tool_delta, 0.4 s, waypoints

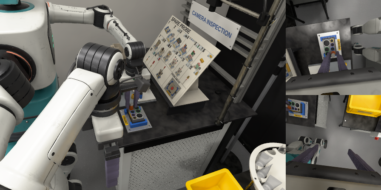R -53 429 283, 0 100 0, 35 0 -93, 128. L 4 581 646, 0 100 0, -94 0 -34, 25. Base. Camera 653, 6 63 78, 100 -9 0

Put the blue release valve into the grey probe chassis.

R500500500 L492493477500500500499 B500500500
